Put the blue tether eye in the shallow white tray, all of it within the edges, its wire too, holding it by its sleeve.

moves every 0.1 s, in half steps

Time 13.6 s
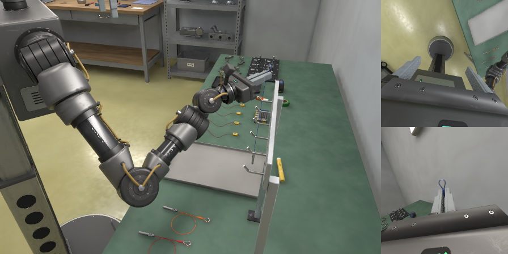C534 R559585459589478540541498409005e463633387 L428552507500600500555500416110e372474548

hold
hold
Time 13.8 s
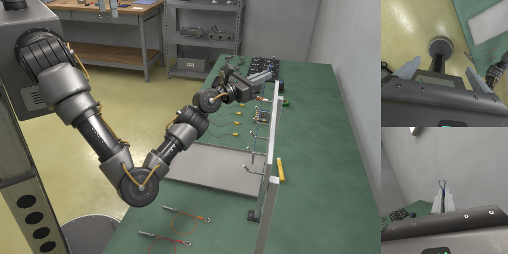C534 R559585459589478540541498409005e463633387 L428552507500600500555500416110e372474548

hold
R498508500500494502500
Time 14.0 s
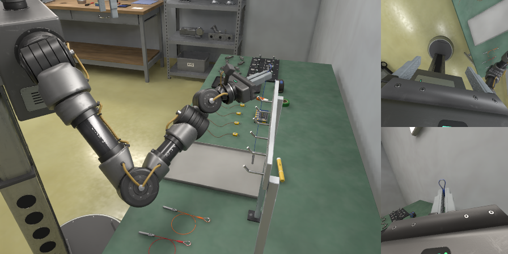C534 R559585459589478540541498409005e463633387 L428552507500600500555500416110e372474548

R492518499499488506500
R481528497499484506500
